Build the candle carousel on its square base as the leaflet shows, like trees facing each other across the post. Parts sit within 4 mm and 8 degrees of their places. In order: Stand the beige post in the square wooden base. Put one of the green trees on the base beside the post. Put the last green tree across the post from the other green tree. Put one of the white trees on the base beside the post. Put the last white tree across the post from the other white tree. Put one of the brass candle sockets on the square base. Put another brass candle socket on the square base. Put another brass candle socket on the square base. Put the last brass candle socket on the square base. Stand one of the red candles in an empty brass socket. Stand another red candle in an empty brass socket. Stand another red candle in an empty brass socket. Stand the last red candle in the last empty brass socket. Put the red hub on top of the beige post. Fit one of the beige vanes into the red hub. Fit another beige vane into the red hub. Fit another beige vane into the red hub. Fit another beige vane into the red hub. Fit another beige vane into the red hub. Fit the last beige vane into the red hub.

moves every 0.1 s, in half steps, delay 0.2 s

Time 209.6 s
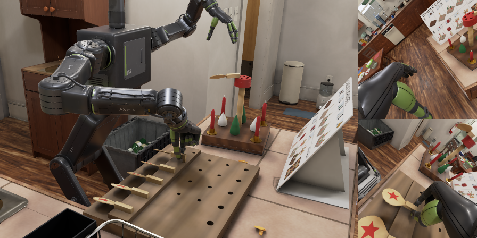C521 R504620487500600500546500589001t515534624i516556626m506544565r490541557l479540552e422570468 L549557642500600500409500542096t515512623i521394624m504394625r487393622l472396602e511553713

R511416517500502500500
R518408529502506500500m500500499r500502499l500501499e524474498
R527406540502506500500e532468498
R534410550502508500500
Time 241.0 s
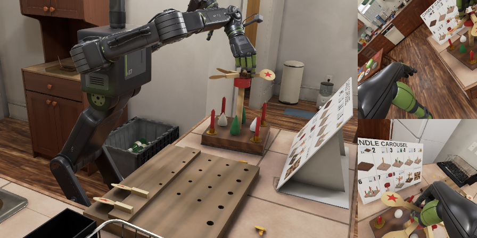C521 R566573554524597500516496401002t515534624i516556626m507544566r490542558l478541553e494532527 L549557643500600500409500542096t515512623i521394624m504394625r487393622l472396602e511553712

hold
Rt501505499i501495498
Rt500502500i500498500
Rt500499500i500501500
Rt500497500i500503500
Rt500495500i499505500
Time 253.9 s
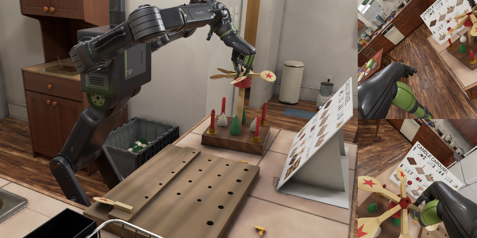C521 R557572545501600499593499464001t515534624i516556626m506545563r490543556l478541551e477527500 L549557643500600500409500542096t515512623i521394624m504394625r487393622l472396602e511553713

hold
R498500500
Rt502513496i502488496
hold
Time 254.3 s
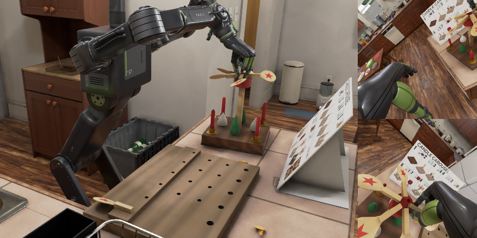C521 R557574545501600499593499464001t515534624i516556626m506545563r490543556l478541551e478528500 L549557643500600500409500542096t515512623i521394624m504394625r487393622l472396602e511553713

Rt502510497i502491497
Rt501503499i501497499
Rt500499500i500501500
Rt500497500i499503500
Rt500495500i499504500
Rt500491500i499511499m500499505r500500503l500499502
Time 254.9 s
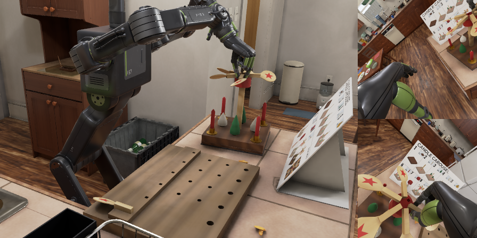C521 R557574545501600499593498464003t515533624i516557626m506545563r490543556l478541551e478528500 L549557643500600500409500542096t515512623i521394624m504394625r487393622l472396602e511553713

R496498498t500495500i499509499m500499504r500499504l501498505
Rt500498500m500499507r500498507l500499504
R496496498t500501500i500501500m500500504r500499504
R496480498m500501504r500501503l500500502
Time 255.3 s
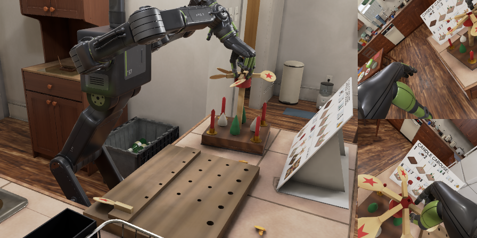C521 R557574546501600499593499464015t515525624i515566625m506544566r490542558l478540554e478528500 L549557643500600500409500542096t515512623i521394624m504394625r487393622l472396602e511553713

R496464496500502500500m500500502r500500502
R489458489500504500500m500500502r500500502l501500502
R480462477500508500500m500500502l501500502
R467466458500516500500m500500502r500500502e471480484
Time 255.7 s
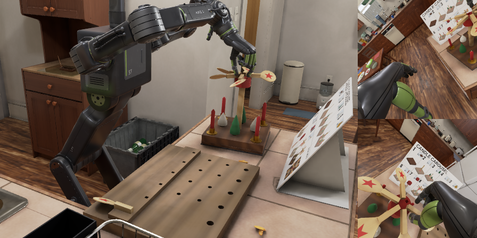C521 R557570545501600499593499463015t515526624i515568625m507544571r490541563l478540557e477527501 L549557643500600500409500542096t515512623i521394624m504394625r487393622l472396602e511553713

R454474439500524500500e460480475
R440488424500530500500r500499501l500499501e451490463
R436500416500532500500e447498458
R436506414500534500500e445504458
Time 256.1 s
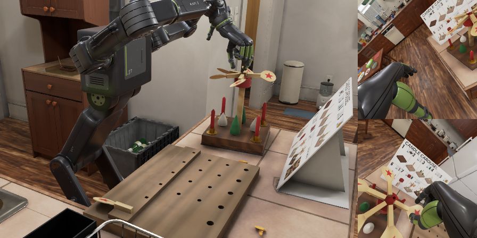C521 R551563537501600499588498453014t515526624i515568625m507544573r490541566l479540559e471523497 L549557643500600500409500542096t515512623i521394624m504394625r487393622l472396602e511553713

R436510414500534502500e445506462
R436514414500534502500
R434518416500534502500
R434520416500534502500
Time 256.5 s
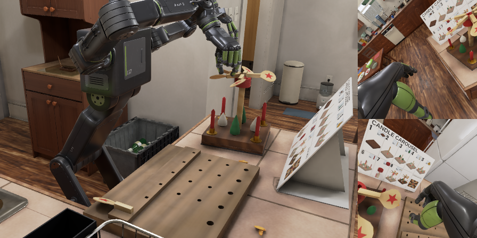C521 R538565518501600499573498432014t515526624i515568625m507543574r490540566l478539560e458523487 L549557643500600500409500542096t515512623i521394624m504394625r487393622l472396602e511553713

R436522414500532502500
R436524414500532500500e442520472
R436524416500534500500e442520476
R436524416500534502500e446526478
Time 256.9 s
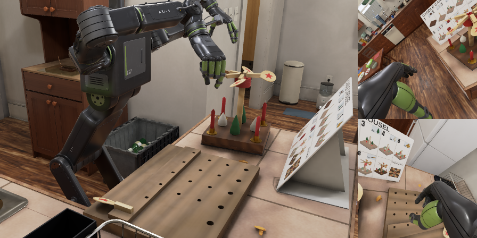C521 R525569499501600499554499416014t515526624i515568625m507543574r490540566l478539560e446528478 L549557643500600500409500542096t515512623i521394624m504394625r487393622l472396602e511553713

R438528418500532502500e448530480
R438530418500532500500e449530484
R438528418498534500500
R436530418500534500500
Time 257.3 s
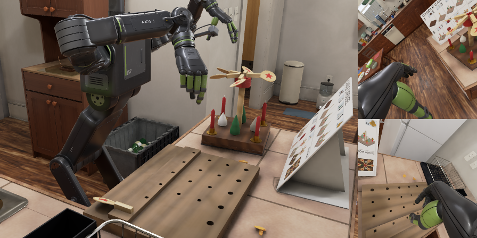C521 R512575481500600500531500405014t515526624i515568625m507543574r490540566l478539560e433534473 L549557643500600500409500542096t515512623i521394624m504394625r487393622l472396602e511553713

R436532418500532500500
R438534418500532502500
R440534420500532502500
R440538422498532500500e462522499
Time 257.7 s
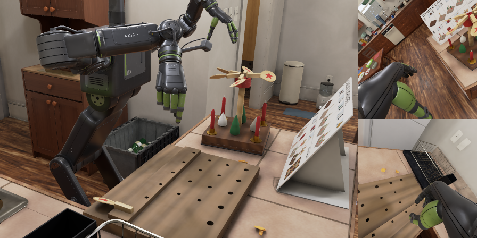C521 R499582462501600500507500400014t515526624i515568625m507543574r490540566l478539560e422542470 L549557642500600500409500542096t515512623i521394624m504394625r487393622l472396602e511553713

R440542422498532500500
R440544424500530500500
R441550428500530500500
R445554432498528500500
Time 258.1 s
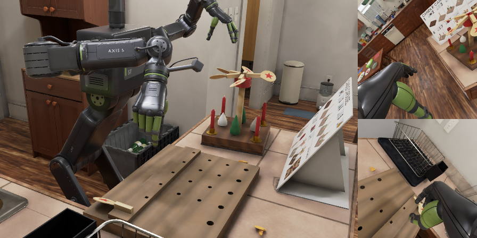C521 R487591444500600500483500402014t515526624i515568625m507543574r490540566l478539560e414548469 L549557642500600500409500542096t515512623i521394624m504394625r487393622l472396602e511553713

R449560435498526500500
R458566447500522500500
R467568458500518500500
R480558475498510500500
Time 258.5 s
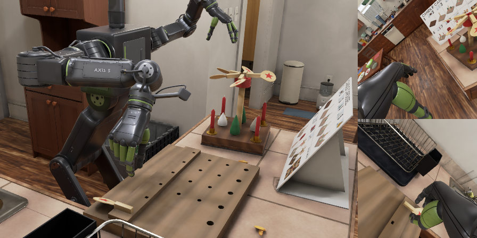C521 R475603428500600500462500407014t515526624i515568625m507543574r490540566l478539560e410553469 L549557642500600500409500542096t515512623i521394624m504394625r487393622l472396602e511553713

R491542491498504498500
R496520500
hold
hold
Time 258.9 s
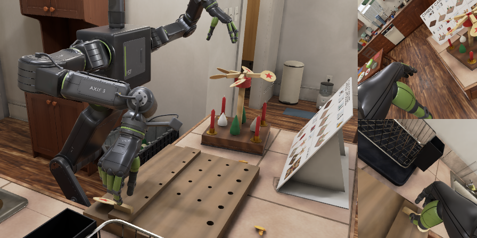C521 R471617422500600500454500411014t515526624i515568625m507543574r490540566l478539560e410556468 L549557642500600500409500542096t515512623i521394624m504394625r487393622l472396602e511553713

hold
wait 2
R500498504
hold
R500496504
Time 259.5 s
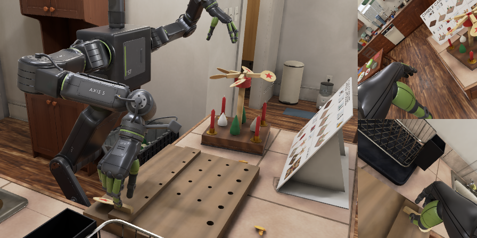C521 R471617422501600500454500411014t515526624i515568625m507543574r490540566l478539560e409557468 L549557642500600500409500542096t515512623i521394624m504394625r487393622l472396602e511553713

hold
hold
hold
R498512502t500505500i500496500
R498524502e506496500
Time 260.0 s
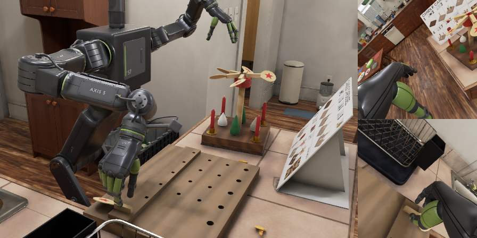C521 R471617422501600500454500411014t515526624i515568625m507543574r490540566l478539560e410557468 L549557642500600500409500542096t515512623i521394624m504394625r487393622l472396602e511553713

R498526500t500505500i500496500
R500520500t500504500i500496500
R498512502t500504500i500496500
R498502502t500504500i500496500
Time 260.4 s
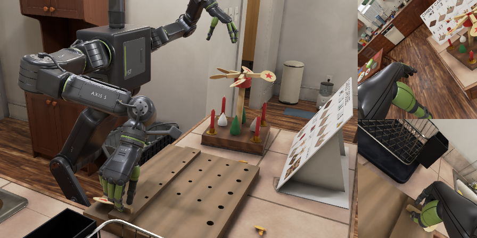C521 R471622422501600500454500411007t515532624i516563625m507544574r490540566l478539560e411556468 L549557642500600500409500542096t515512623i521394624m504394625r487393622l472396602e511553713

Rt500499500i500496500
Rt500499500i501496500
Ri501495500
Rt500502500i500498500
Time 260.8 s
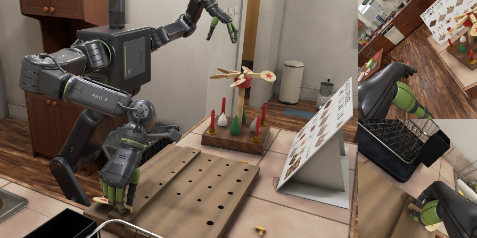C521 R471623422501600500454500411003t515533625i516559626m507544574r490540566l478539560e411557468 L549557642500600500409500542096t515512623i521394624m504394625r487393622l472396602e511553713

Rt500507498i500496498r500500499l501500499
Rt501512496i501492496m500500497r500500497l501501498
Rt501515495i502488495l501501497
Rt501513496m500500497r500500497
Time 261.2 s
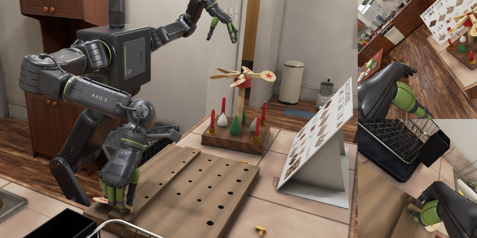C521 R471623422501600500454500411002t515534624i516557625m507544574r490540565l479539559e411557468 L549557642500600500409500542096t515512623i521394624m504394625r487393622l472396602e511553713

R498494502m500500497r500500497l501500498
R498484502m500500497r500500497l500500498
R498474502m500500497r500500497l500500498
R502462506500498500500
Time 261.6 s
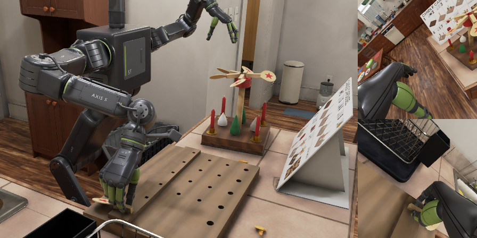C521 R471623422500600500454500411001t515535624i516557625m507544569r490540562l479540556e411557468 L549557642500600500409500542096t515512623i521394624m504394625r487393622l472396602e511553713

R509454515500492500500t502512496m500500497r500501497l500501498
R522446532500480502500
R535440548500470500500m500500497r500501498l500501498
R542440557500466500500
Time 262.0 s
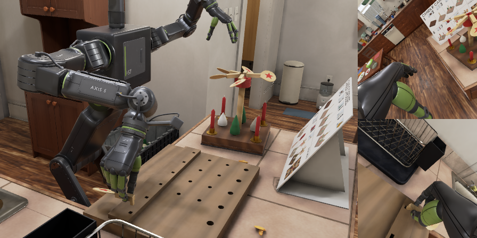C521 R473615424500600500458500409001t515535624i516557625m507544566r490541558l478540553e410556468 L549557642500600500409500542096t515512623i521394624m504394625r487393622l472396602e511553713

R544446561500464500500
R546450561500462500500m500501498r500501499l500501499
R547454563500460500500e508478501
R547458563500460500500e514476501
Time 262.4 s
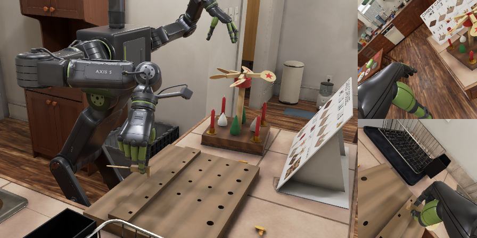C521 R482603437500600500484500401001t515535624i516557625m507544564r490541557l478541552e409554469 L549557642500600500409500542096t515512623i521394624m504394625r487393622l472396602e511553713

R546458561500462500500r500501499e516484499
R546460561502462500500e518486499
R546462561502462500500e520480501
R547464563500462500500
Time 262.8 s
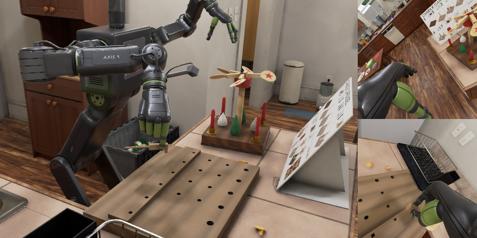C521 R492594450500600500513500401001t515535624i516557625m507545562r490542556l478542551e411550469 L549557642500600500409500542096t515512623i521394624m504394625r487393622l472396602e511553713

R547462563500462498500
R547464563502462498500
R544464561502462500500
R544466561500460500500
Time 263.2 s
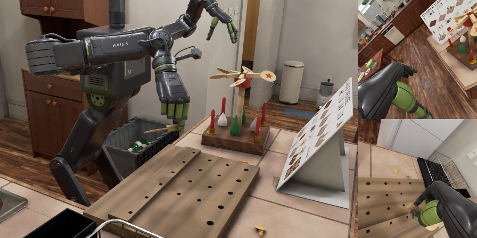C521 R502586464500600500541500409001t515535624i516557625m507545562r490543556l478542551e416546469 L549557642500600500409500542096t515512623i521394624m504394625r487393622l472396602e511553712

R546466561500460500500e530472506
R544466561500462500500e533470508
R544464561500462498500e533474508
R545466563502462498500
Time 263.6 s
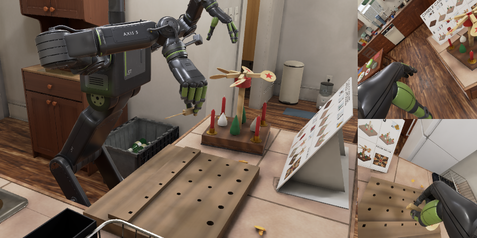C521 R512579478499600500566501425001t515535624i516557625m507545562r490543556l478542551e423541470 L549557642500600500409500542096t515512623i521394624m504394625r487393622l472396602e511553712

R546468561502462500500
R546470561500462500500
R544470561500462498500
R544470561500462498500e541480515
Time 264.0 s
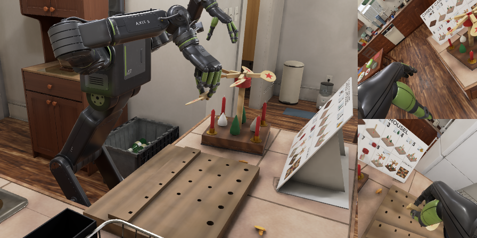C521 R523572491499600500585501447001t515535624i516557625m507545562r490543556l478542551e431535472 L549557642500600500409500542096t515512623i521394624m504394625r487393622l472396602e511553713

R544470561502462500500e543480517
R544470561502462500500e547484519
R544472559500462498500e547488519
R544476559500462498500e550490521
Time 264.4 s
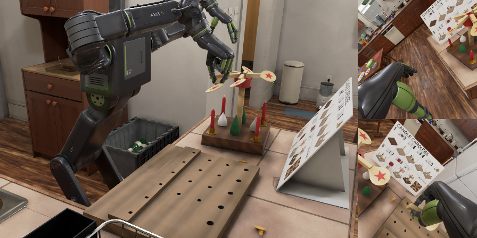C521 R533566505498600500596502474001t515535624i516557625m507545562r490543556l478542551e441531476 L549557643500600500409500542096t515512623i521394624m504394625r487393622l472396602e511553713

R544476561500462498500
R544478561500462500500
R544480559502462500500
R544482559502462498500
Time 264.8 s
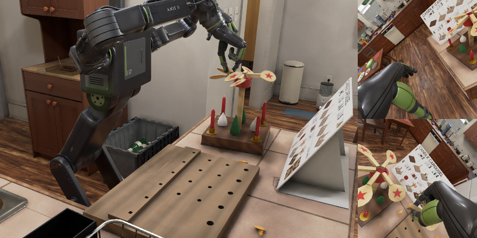C521 R543561519499600499600501503001t515535624i516557625m507545562r490543556l478542551e452528481 L549557643500600500409500542096t515512623i521394624m504394625r487393622l472396602e511553713

R544484559500462498500
R544490559500462498500e559502540
R542494559500462500500
R538502553500464500500
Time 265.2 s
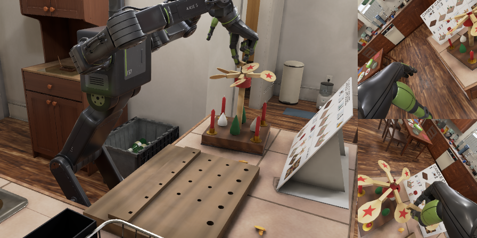C521 R553558532499600499595501531001t515535624i516557625m507545562r490543556l478542551e465529488 L549557643500600500409500542096t515512623i521394624m504394625r487393622l472396602e511553713

R535510548500468498500
R529522536502476498500
R520530529502482498500
R511536517500488498500
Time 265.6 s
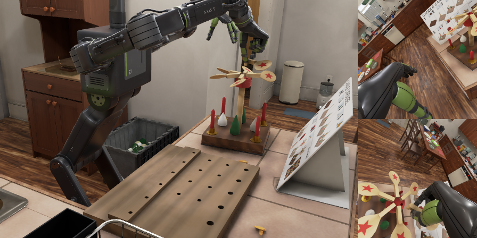C521 R562559544499600499584502555001t515535624i516557625m507545562r490543556l478542551e477532497 L549557643500600500409500542096t515512623i521394624m504394625r487393622l472396602e511553713

R503536508500494500500
R498522502
hold
hold
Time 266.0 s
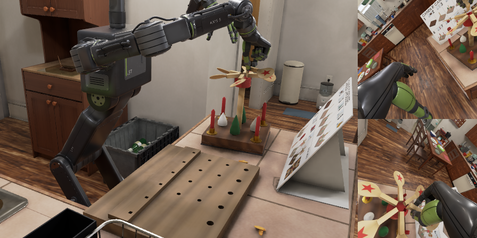C521 R565567548499600499579501561001t515535624i516557625m507545562r490543556l478542551e481537500 L549557643500600500409500542096t515512623i521394624m504394625r487393622l472396602e511553712

R496498498
hold
R496500496
R496500494
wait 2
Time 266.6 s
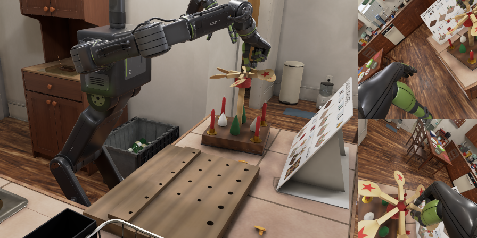C521 R565568548499600499579501561001t515535624i516557625m507545562r490543556l478542551e481537499 L549557643500600500409500542096t515512623i521394624m504394625r487393622l472396602e511553713

hold
R494504500
R494510500e498496498
R494510498e500500498
R496506498e500504498
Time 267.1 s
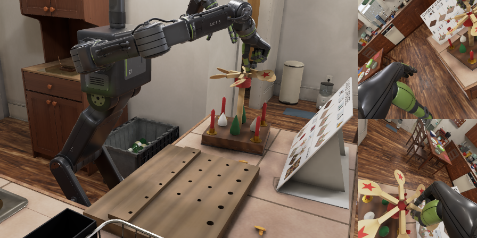C521 R564569548499600499579501561001t515535624i516557625m507545562r490543556l478542551e481538499 L549557643500600500409500542096t515512623i521394624m504394625r487393622l472396602e511553713

R500510498
R502508498
R498506500
R496504500
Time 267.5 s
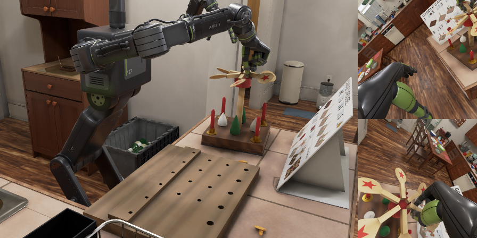C521 R564571547499600499579501561001t515535624i516557625m507545562r490543556l478542551e481538498 L549557643500600500409500542096t515512623i521394624m504394625r487393622l472396602e511553713

hold
R496498498
hold
hold
hold
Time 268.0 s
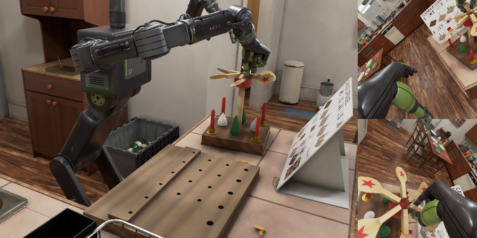C521 R564572547499600499579501561001t515535624i516557625m507545562r490543556l478542551e481539498 L549557643500600500409500542096t515512623i521394624m504394625r487393622l472396602e511553713

R496504498
R496510498
R496510498
hold
hold
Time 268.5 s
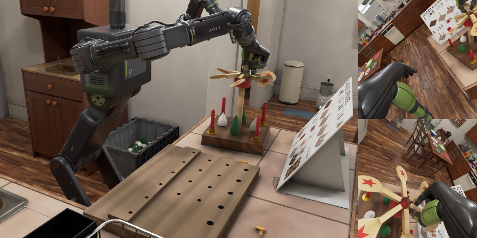C521 R564574547499600499579501561001t515535624i516557625m507545562r490543556l478542551e481539497 L549557643500600500409500542096t515512623i521394624m504394625r487393622l472396602e511553713

hold
Rt501506498i501494498
Rt499500500i500499500
Rt500498500i500502500
Rt500496500i499504500
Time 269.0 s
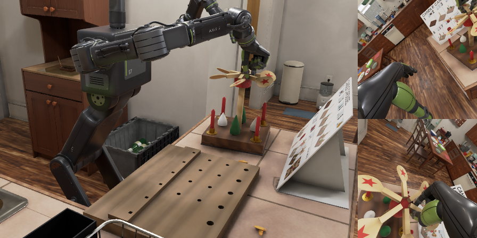C521 R564574547499600499579501561002t515534624i516557625m507545562r490543556l478542551e481540497 L549557643500600500409500542096t515512623i521394624m504394625r487393622l472396602e511553713

Rt500493500i499509500m500500502r500499502l500499501
Ri499509500m500499507r500497503l500500503
Ri500506500m500499505r500498506l500499503
Ri500502500m499499507r500499504l501498506
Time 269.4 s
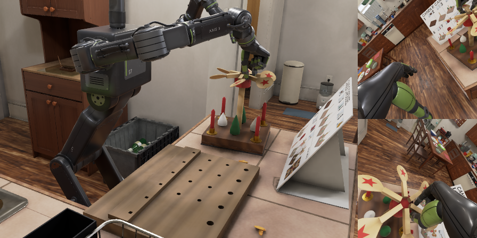C521 R564574547499600499579501561011t515528624i515564625m507545564r490542557l478541552e481540497 L549557643500600500409500542096t515512623i521394624m504394625r487393622l472396602e511553713

R496488500m499500505
R496472500m500500505r500500502l500500503
R490456499r500500502l500500502
R480444499m500500502r500500502
